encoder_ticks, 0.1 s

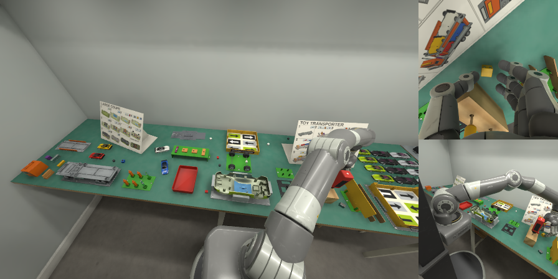R joints 33 69 -34 49 6 82 49, 554 -558 55, -6 -6 -100, -64 -76 9, 37, tips 0 -31 176, 30 29 178, 0 29 178, -30 29 178. Torso joints 739. Base. Camera 21 162 810, 70 5 -71, 8 -100 0
2424,2833,1656,2600,2113,2975,2604,37,0,-31,176,30,29,178,0,29,178,-30,29,178,739,0,0,2048

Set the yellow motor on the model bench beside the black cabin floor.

2424,2850,1661,2602,2127,2949,2618,37,0,-31,176,30,30,178,0,29,178,-30,30,178,739,0,0,2048
